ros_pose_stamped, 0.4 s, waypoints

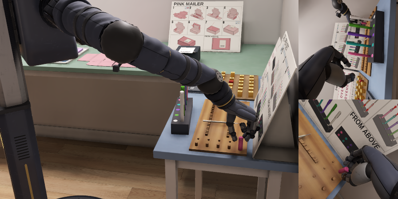R 470 -538 55, 0 0 -100, 94 -33 0, 20, tips 15 30 125, 24 64 125, 6 64 125, -10 40 66, -21 39 59. L 473 -92 130, 70 -31 -64, 7 93 -37, 9, tips 15 -30 124, 16 -64 125, 6 -44 74, -10 -41 66, -22 -39 59. Base. Camera -205 -1308 615, 40 83 -39, 89 -45 -5
right_pose: {position: {x: 0.4701, y: -0.5385, z: 0.0546}, orientation: {x: 0.815, y: 0.580, z: 0.001, w: 0.000}}
right_gripper: {position: 0.0197}
right_thumb: {thumb_x: 0.0145, thumb_y: 0.0295, thumb_z: 0.1246}
right_index: {index_x: 0.0243, index_y: 0.0640, index_z: 0.1254}
right_middle: {middle_x: 0.0063, middle_y: 0.0645, middle_z: 0.1250}
right_ring: {ring_x: -0.0098, ring_y: 0.0402, ring_z: 0.0659}
right_little: {little_x: -0.0212, little_y: 0.0389, little_z: 0.0592}
left_pose: {position: {x: 0.4726, y: -0.0922, z: 0.1296}, orientation: {x: -0.041, y: 0.905, z: -0.187, w: 0.379}}
left_gripper: {position: 0.0092}
left_thumb: {thumb_x: 0.0155, thumb_y: -0.0296, thumb_z: 0.1239}
left_index: {index_x: 0.0157, index_y: -0.0640, index_z: 0.1254}
left_middle: {middle_x: 0.0062, middle_y: -0.0435, middle_z: 0.0739}
left_ring: {ring_x: -0.0097, ring_y: -0.0407, ring_z: 0.0659}
left_little: {little_x: -0.0217, little_y: -0.0394, little_z: 0.0592}
base: {forward: 0.0000, left: 0.0000, turn_left: 0.000}

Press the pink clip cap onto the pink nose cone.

right_pose: {position: {x: 0.4701, y: -0.5388, z: 0.0477}, orientation: {x: 0.815, y: 0.579, z: -0.004, w: 0.001}}
right_gripper: {position: 0.0201}
right_thumb: {thumb_x: 0.0145, thumb_y: 0.0304, thumb_z: 0.1245}
right_ring: {ring_x: -0.0099, ring_y: 0.0401, ring_z: 0.0659}
right_little: {little_x: -0.0209, little_y: 0.0389, little_z: 0.0593}
left_pose: {position: {x: 0.4725, y: -0.0920, z: 0.1296}, orientation: {x: -0.041, y: 0.905, z: -0.187, w: 0.379}}
left_thumb: {thumb_x: 0.0155, thumb_y: -0.0295, thumb_z: 0.1239}
left_index: {index_x: 0.0154, index_y: -0.0630, index_z: 0.1253}
left_middle: {middle_x: 0.0060, middle_y: -0.0432, middle_z: 0.0735}
left_ring: {ring_x: -0.0097, ring_y: -0.0406, ring_z: 0.0656}
left_little: {little_x: -0.0213, little_y: -0.0396, little_z: 0.0584}
